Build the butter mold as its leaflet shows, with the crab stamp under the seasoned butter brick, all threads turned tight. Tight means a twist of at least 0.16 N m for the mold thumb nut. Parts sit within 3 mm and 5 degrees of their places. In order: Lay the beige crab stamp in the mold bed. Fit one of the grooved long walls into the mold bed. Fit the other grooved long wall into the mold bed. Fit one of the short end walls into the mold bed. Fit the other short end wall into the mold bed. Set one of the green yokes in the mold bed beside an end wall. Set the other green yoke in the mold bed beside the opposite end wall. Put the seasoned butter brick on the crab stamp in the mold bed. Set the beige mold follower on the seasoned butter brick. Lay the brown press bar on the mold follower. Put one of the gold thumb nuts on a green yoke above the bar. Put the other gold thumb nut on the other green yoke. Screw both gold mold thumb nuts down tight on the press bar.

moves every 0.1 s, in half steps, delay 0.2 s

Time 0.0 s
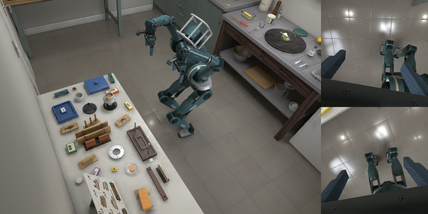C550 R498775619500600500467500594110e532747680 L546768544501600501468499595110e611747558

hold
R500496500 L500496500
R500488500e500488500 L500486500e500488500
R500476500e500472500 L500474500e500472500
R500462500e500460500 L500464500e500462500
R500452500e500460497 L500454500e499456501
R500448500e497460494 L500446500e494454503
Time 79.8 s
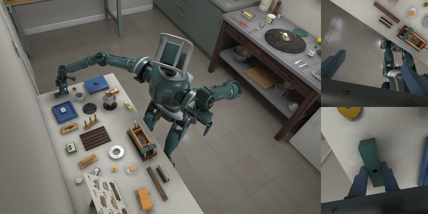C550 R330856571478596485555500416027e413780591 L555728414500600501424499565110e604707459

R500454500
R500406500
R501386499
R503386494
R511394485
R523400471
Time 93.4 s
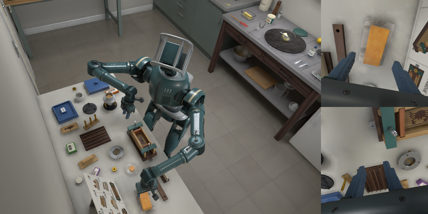C550 R462818495485598491551500414035e411761546 L503834372500600501405501468074e566767412

R405500530508500490500
R405500530508500490500
R410502528506500492500
R421500526506500492500
R450500516
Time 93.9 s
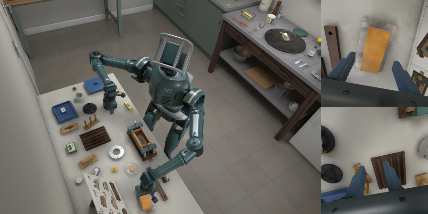C550 R436818503496600497551500414035e409765574 L503840371500600500405500468074e565770412

hold
hold
hold
hold
R500500500
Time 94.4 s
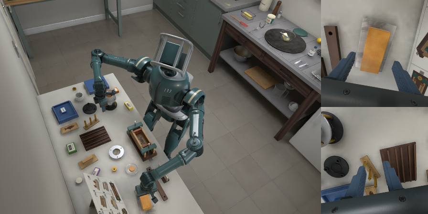C550 R425818507500600500551500414035e410767580 L503840371500600500405500468074e565770412

L498516504
L497546508500502500500
L497564508500502500497
L500560503
L500540500500500500497
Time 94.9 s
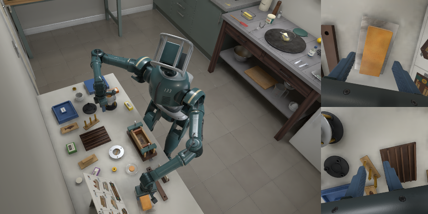C550 R425818507500600500551500414035e410767580 L503847373500600500405500468073e564772412

L500518500
L500502500500500500497
L500500500
L500500500500500500497
hold
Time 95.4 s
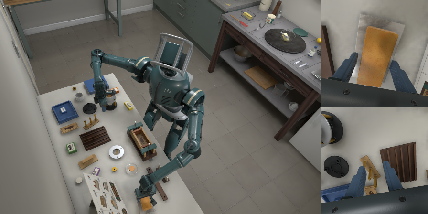C550 R425818507500600500551500414035e410767580 L503854373500600500405500468065e563777413

L500500500500500500497
Le497492500
L500500500500500500497
hold
L500500500500500500497
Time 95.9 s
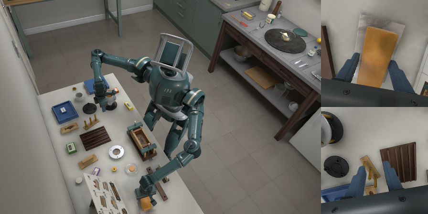C550 R425818507500600500551500414035e410767580 L503854373500600500405500468056e563776413

L500500500
L500500500500500500497
hold
hold
hold
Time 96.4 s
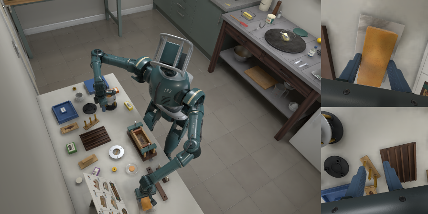C550 R425818507500600500551500414035e410767580 L503854373500600500405500468051e563776413

L500500500500500500497
L500500500500500500496
L500500500500500500508
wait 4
L500452500
L499406501
L499380501
L500384508
L498390521
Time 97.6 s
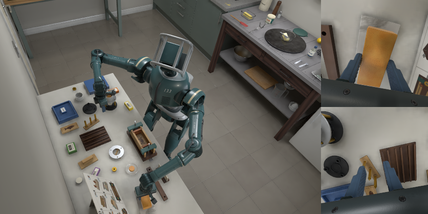C550 R425818507500600500551500414035e410767580 L503844373500600500405500468050e564771412

L495398539500498500500
L493418566500496500500
L489442589501494501500
L488468603503492500500e524472505
L488486608503492500500e515476505
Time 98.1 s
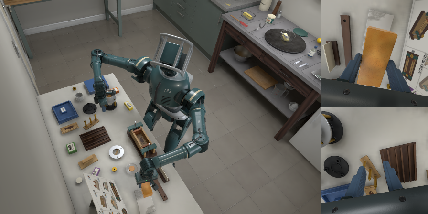C550 R425818507500600500551500414035e410767580 L502817381500600499406500467050e570758413

L486496613501494499500
L486500613503494500500
L486500615501494501500
L488500611501492501500
L486500613503492500500
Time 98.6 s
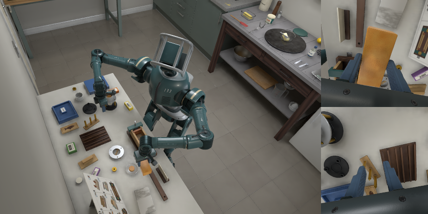C550 R425818507500600500551500414035e410767580 L499812410500600500408500461050e574753414

L486500613503494500500e466480507
L488500614501494501500
L486500613501494501500
L487500610503494500500
L487504607501494499500
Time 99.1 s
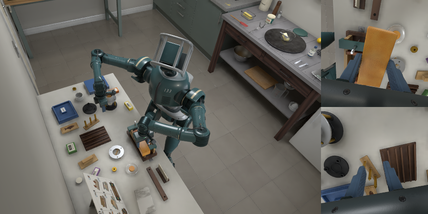C550 R425818507500600500551500414035e410767580 L496812441500600500411500455050e567749416

L490516599501494499500
L492524586501494501500e441488521
L495518551
L498506515
L500500500
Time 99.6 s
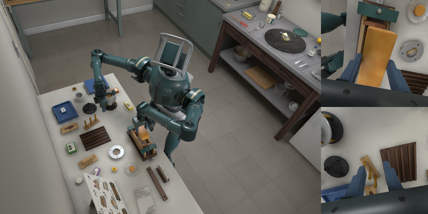C550 R425818507500600500551500414035e410767580 L493816468500600501413500450050e550745420

hold
hold
hold
L504532496499500499500
L509566492499500496500
L509572495
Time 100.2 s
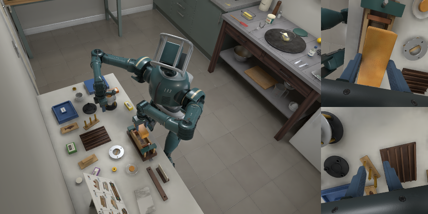C550 R425818507500600500551500414035e410767580 L493817470499600501414500450050e549745421

L504558496
L501542499
L500532500
L500528500
L500526500
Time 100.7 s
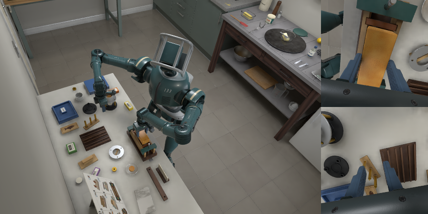C550 R425818507500600500551500414035e410767580 L495832469501600501414502450050e546753419

L500526500
L500526500
L500516500
hold
hold
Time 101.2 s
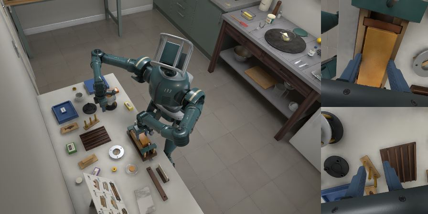C550 R425818507500600500551500414035e410767580 L495840469501600501414501450050e544757419

L500500500500500500512
hold
hold
hold
hold
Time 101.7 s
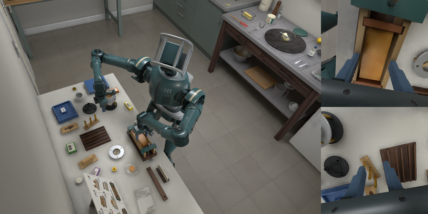C550 R425818507500600500551500414035e410767580 L495840469501600501414501450062e544758419

hold
R489500453497498503500 L505454493e517468501
R477502407495496507503 L511412485e540444499
R475502387495494510500 L526404466
R475502387494494511504 L542422448
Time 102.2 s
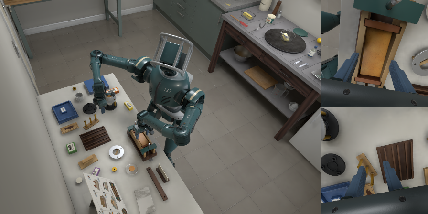C550 R423818500499600499551499414035e409766577 L495834468501600500414501450062e545755419

R474500386494494511500e504490404 L555444433
R473502387492494510500e511488406 L563470421
R474500386492494510500 L568488414499500499500
R474500386492494510500 L569496413
R474500386492494510500 L569500413
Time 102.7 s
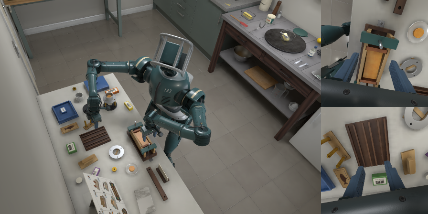C550 R416819470491599494556500417040e409764550 L508818451501600501414501450062e569748416

R473504387494494511504 L569500413499500501500e601526516
R474514391492494512500 L569500413
R478530398492494510500 L569500413
R480552416493496507500 L568502414
R483568434494496505500 L566502415
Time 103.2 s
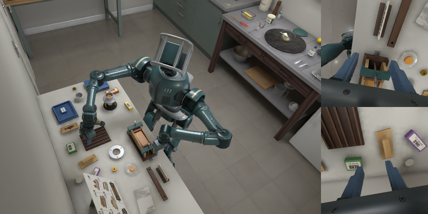C550 R410821441483598488560500420044e418765525 L527818428500600501413500450062e599756418

R489582458497498506500 L563500421
R495582480 L557500429
R498554491 L536500456
R497518497499498501500 L512500484
hold
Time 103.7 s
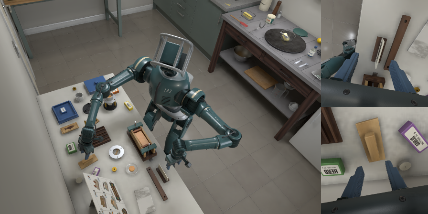C550 R407840428480597485561500421044e429776511 L543818407499600501413500450062e615764425

hold
L499500501499500499500
R500500500
R500514500
R501540499
